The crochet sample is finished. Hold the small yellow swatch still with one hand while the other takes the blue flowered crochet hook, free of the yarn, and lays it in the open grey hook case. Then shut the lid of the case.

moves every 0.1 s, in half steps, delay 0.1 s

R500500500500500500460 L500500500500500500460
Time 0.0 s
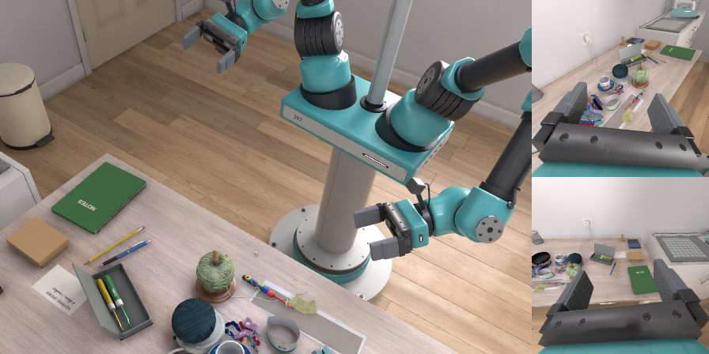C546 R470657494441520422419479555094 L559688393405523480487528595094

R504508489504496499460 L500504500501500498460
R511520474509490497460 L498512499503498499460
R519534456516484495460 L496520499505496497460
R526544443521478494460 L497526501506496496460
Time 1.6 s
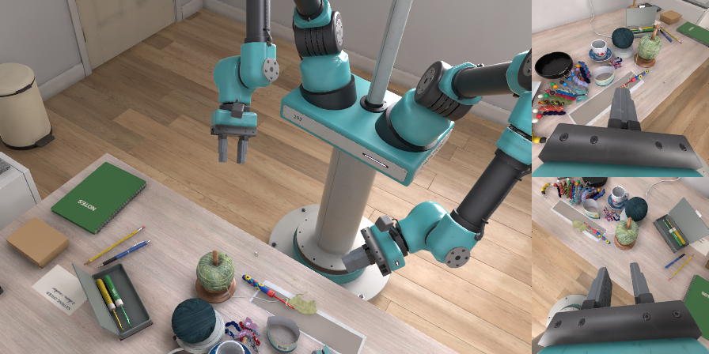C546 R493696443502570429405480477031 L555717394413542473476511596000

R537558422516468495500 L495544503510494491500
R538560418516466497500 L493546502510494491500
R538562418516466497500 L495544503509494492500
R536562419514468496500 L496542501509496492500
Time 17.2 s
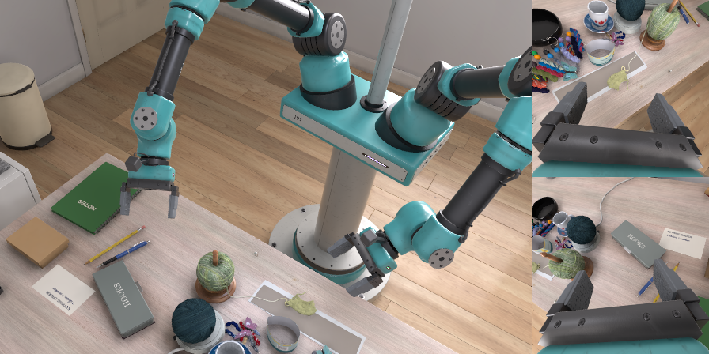C546 R447715420498562421400500503093 L555727396423559474468500595094

hold
hold
hold
hold
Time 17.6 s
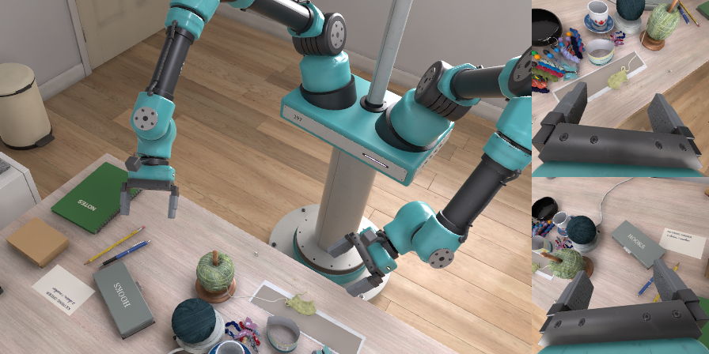C546 R447715420498562421400500503093 L555727396423559474468500595094

done
